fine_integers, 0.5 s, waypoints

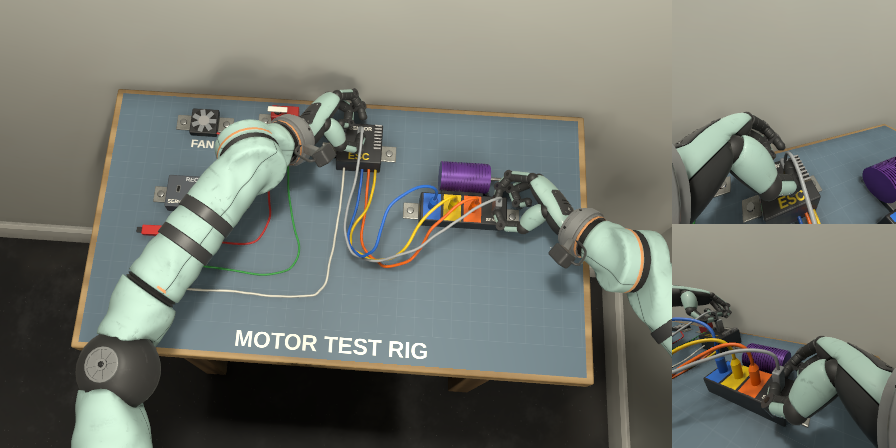R 688 -193 30, 4 75 -66, 100 1 8, 7, tips 19 24 91, 15 49 92, 5 38 53. L 782 -13 62, -1 -73 -68, -100 4 -2, 10, tips 15 -24 90, 14 -56 92, 5 -36 60. Base. Camera 343 9 979, 31 1 -95, 3 -100 -1
68792,-19346,2952,-16991,-17864,-8459,666,1897,2426,9119,1537,4947,9189,530,3758,5254,78228,-1324,6170,16990,-17747,7582,957,1541,-2426,8979,1435,-5640,9169,542,-3645,6039,0,0,0

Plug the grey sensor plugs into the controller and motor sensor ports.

68826,-19335,2823,-16995,-17863,-8453,1260,1506,2265,9113,1437,5547,9189,529,3742,5930,78210,-1379,5933,16976,-17759,7576,1702,1391,-1836,9091,1435,-5940,9169,540,-3651,6200,10,3,1
